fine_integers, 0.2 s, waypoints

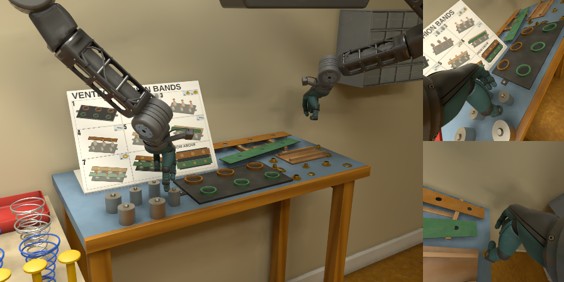R 357 -315 111, 0 -1 -100, 98 -21 1, 21, tips 16 22 106, 17 72 107, 6 43 74, -10 40 66. L 82 283 68, 0 -1 -100, -94 34 0, 50, tips 15 -14 124, 24 -79 125, 7 -79 125, -10 -40 66. Base. Camera -888 511 500, 89 -32 -31, -34 -94 0
35689,-31497,11142,24387,19655,-37,2088,1644,2172,10622,1667,7188,10735,626,4333,7414,-1024,4027,6616,8225,28257,6780,17985,-25605,146,5007,1499,-1417,12428,2386,-7900,12537,669,-7948,12519,-1015,-4038,6626,0,0,0

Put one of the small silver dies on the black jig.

35687,-31496,11143,24387,19656,-38,2112,1641,2174,10664,1653,7190,10728,628,4334,7425,-1024,4026,6626,8100,28042,6531,17985,-25607,147,5081,1431,-1440,12428,2389,-7939,12537,647,-7894,12518,-1015,-4038,6636,-1,3,-3
